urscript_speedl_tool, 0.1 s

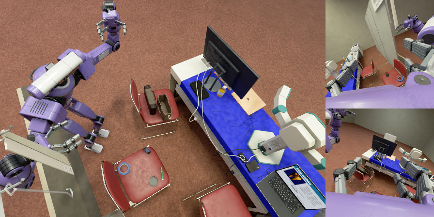R -356 822 279, 71 20 67, 70 -9 -71, 104. L -227 760 861, 21 7 -97, -97 12 -20, 128. Camera 2215, 8 89 45, 100 -9 0

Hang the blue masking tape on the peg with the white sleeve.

speedl(in_tool([-0.215, 0.028, 0.190, -0.09, 0.14, 0.01]), a=5) # right
rq_move(127) # right
speedl(in_tool([0.000, 0.000, 0.000, 0.00, 0.00, 0.00]), a=5) # left
rq_move(0) # left
